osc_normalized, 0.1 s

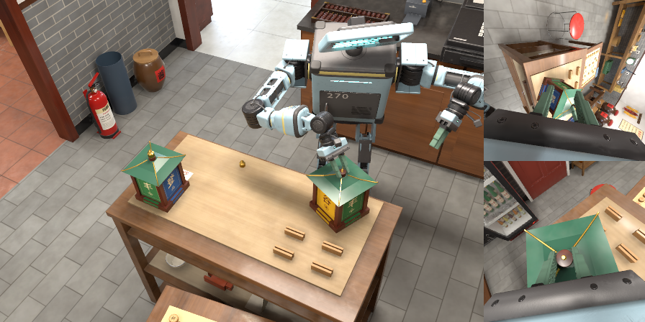R 564 -5 244, 44 43 -79, 70 -72 0, 29. L 482 316 346, 57 -41 -71, 57 -41 71, 40. Base. Camera 1816 -20 1609, -67 -20 -72, -20 98 -9

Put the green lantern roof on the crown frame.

[0.000, 0.000, 0.000, 0.000, 0.000, 0.000, 0.09, 0.000, 0.000, 0.000, 0.000, 0.000, 0.000, 0.28, 0.000, 0.000, 0.000]
